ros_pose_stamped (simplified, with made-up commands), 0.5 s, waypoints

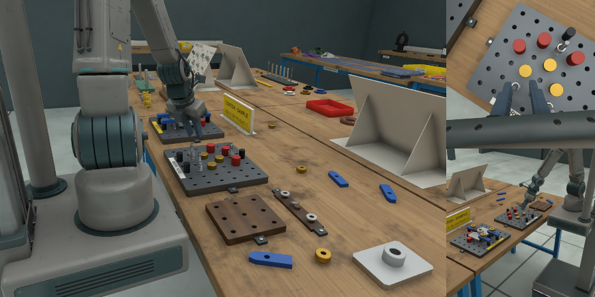R 333 290 118, 35 23 -91, 55 -84 -1, 26. Base. Camera 10 -590 460, 40 83 -39, 91 -42 3
pose: {position: {x: 0.3327, y: 0.2899, z: 0.1178}, orientation: {x: -0.936, y: -0.279, z: -0.204, w: 0.064}}
gripper: {position: 0.0259}
base: {forward: 0.0000, left: 0.0000, turn_left: 0.000}

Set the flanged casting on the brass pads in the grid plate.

pose: {position: {x: 0.4056, y: 0.1657, z: 0.1183}, orientation: {x: -0.949, y: -0.270, z: -0.159, w: 0.046}}
